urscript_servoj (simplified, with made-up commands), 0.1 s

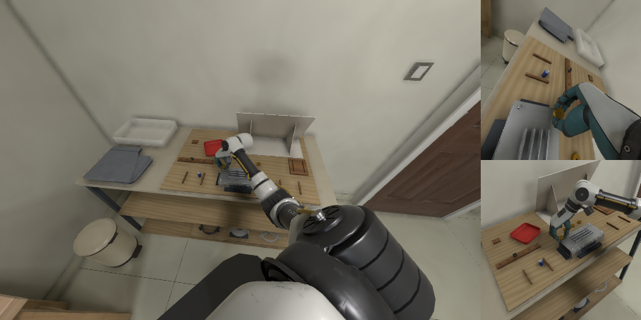R joints 26 22 78 38 -72 -30, 558 -349 78, 0 -1 -100, 91 42 0, 16, tips 15 31 124, 24 61 125, 6 63 125, -10 41 57, -22 41 51. Torso joints 414. Base. Head -39 45. Camera 57 -56 719, 54 -44 -72, -63 -78 0
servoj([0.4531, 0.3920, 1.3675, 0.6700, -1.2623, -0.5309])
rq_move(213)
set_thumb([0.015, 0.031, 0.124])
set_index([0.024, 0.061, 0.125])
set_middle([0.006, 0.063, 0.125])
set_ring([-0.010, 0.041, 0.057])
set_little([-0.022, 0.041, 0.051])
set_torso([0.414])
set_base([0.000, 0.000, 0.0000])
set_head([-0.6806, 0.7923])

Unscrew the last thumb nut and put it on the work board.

servoj([0.6181, 0.4278, 1.1209, 0.9091, -1.4298, -1.0359])
rq_move(254)
set_thumb([0.017, 0.049, 0.118])
set_index([0.022, 0.051, 0.121])
set_middle([0.006, 0.053, 0.121])
set_ring([-0.010, 0.043, 0.056])
set_little([-0.022, 0.042, 0.051])
set_base([0.000, 0.000, 0.0001])
